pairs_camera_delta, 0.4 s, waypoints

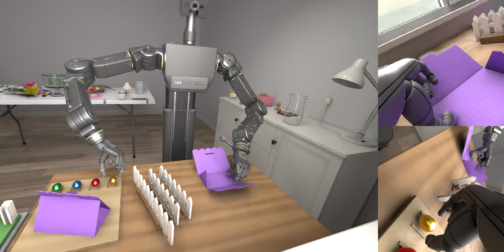R -259 161 597, -5 100 -5, 95 6 31, 22, tips 13 16 104, 13 63 105, 5 37 63, -8 34 56, -18 33 50. L 156 202 666, -40 92 2, -8 -6 100, 31, tips 12 -9 91, 13 -69 91, 5 -37 62, -9 -33 56, -18 -33 50. Base. Camera 424, 7 -93 -35

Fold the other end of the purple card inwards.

R: position x=-1 y=+17 z=+6 rotation rx=+0.3 ry=-0.9 rz=-0.3 grip=-1 thumb thumb_x=+0 thumb_y=+0 thumb_z=+0 index index_x=+0 index_y=+0 index_z=+0 middle middle_x=-1 middle_y=+0 middle_z=+0 ring ring_x=+0 ring_y=+0 ring_z=+0 little little_x=+0 little_y=+0 little_z=+0 | L: position x=-1 y=+4 z=+1 rotation rx=-0.4 ry=+0.0 rz=+0.0 grip=+1 thumb thumb_x=+0 thumb_y=+1 thumb_z=+0 middle middle_x=+0 middle_y=+1 middle_z=+1 ring ring_x=+0 ring_y=+0 ring_z=+0 little little_x=+1 little_y=+0 little_z=+0
